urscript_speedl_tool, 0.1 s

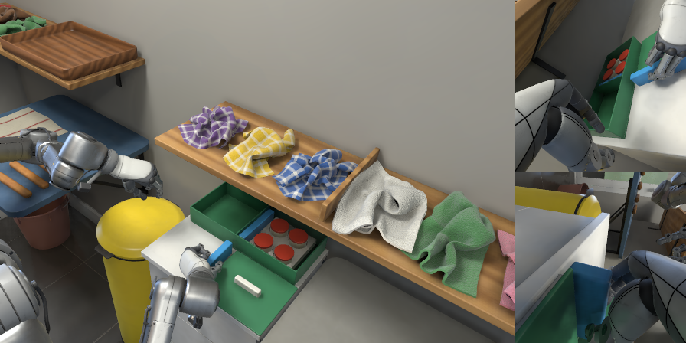R -66 860 728, 49 50 72, -83 0 56, 34, tips 14 26 134, 25 76 135, 7 76 135, -11 43 71. L -247 749 857, 19 94 27, -98 20 -4, 14, tips 15 -29 134, 16 -72 136, 7 -47 80, -11 -43 71. Base. Camera 1637, 4 60 80, 100 -7 0

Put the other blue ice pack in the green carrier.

speedl(in_tool([0.000, 0.000, 0.000, 0.00, 0.00, 0.00]), a=5) # right
rq_move(175) # right
set_thumb([0.005, 0.025, 0.008]) # right
set_index([0.000, -0.010, 0.000]) # right
set_middle([0.000, -0.015, 0.000]) # right
set_ring([0.000, 0.000, 0.000]) # right
speedl(in_tool([0.000, 0.000, 0.000, 0.00, 0.00, 0.00]), a=5) # left
rq_move(220) # left
set_thumb([0.000, 0.000, 0.000]) # left
set_index([0.000, 0.000, 0.000]) # left
set_middle([0.000, 0.000, 0.000]) # left
set_ring([0.000, 0.000, 0.000]) # left
set_base([0.000, 0.000, 0.00])
